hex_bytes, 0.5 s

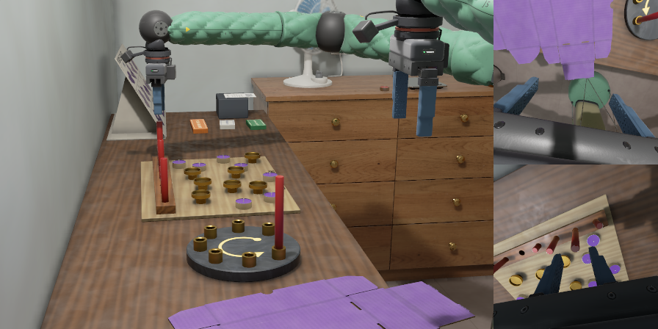R -231 364 1765, 0 100 0, 2 0 100, 40. L 246 224 1001, 0 100 0, -8 0 100, 110. Base. Camera 548, 0 28 96, 100 0 0

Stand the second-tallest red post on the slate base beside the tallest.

80B7F78E2800800800A1D7FD7FB800800800800000800800800
